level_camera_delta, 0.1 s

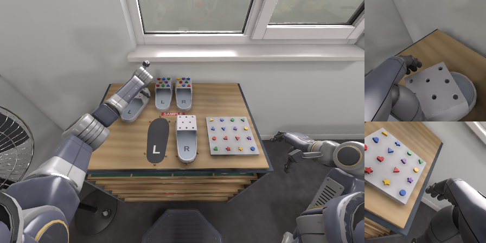R 356 491 233, 0 100 0, 0 0 100, 96, tips 15 -12 123, 21 106 124, 4 106 125, -13 107 122, -28 104 102. L -256 555 623, 8 94 33, 97 0 -24, 96, tips 15 23 118, 21 -116 118, 4 -117 119, -13 -118 115, -28 -111 97. Base. Head 0 52. Camera 622, 0 79 61, 100 0 0

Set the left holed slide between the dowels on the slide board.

R500500500500500500500 L500509502500500500500t499500500i500500500m500500500r500500500l499497497 B500500500
